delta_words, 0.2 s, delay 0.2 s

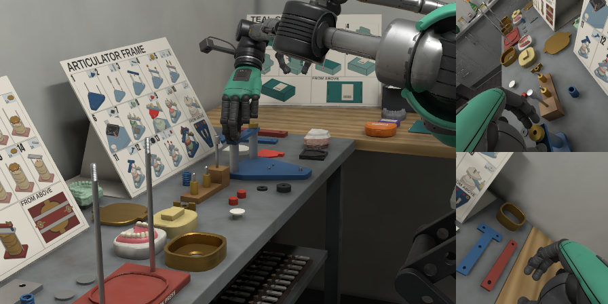R 168 305 1882, 0 100 1, -92 -1 39, 30, tips 15 24 124, 24 69 125, 6 70 125, -10 40 66, -22 39 59. L 9 378 1520, -1 100 -1, 26 1 97, 29, tips 16 -25 124, 23 -69 125, 7 -69 125, -10 -40 66, -22 -39 60. Base. Camera 479, 0 27 96, 100 1 0

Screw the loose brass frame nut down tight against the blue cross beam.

R right 0 open 1t500500500i500500500m500501500r500500499l500500500 L right 0 tipaway 0 close 5t499495500i500504500m500505500r500500499l500500500 B500500500
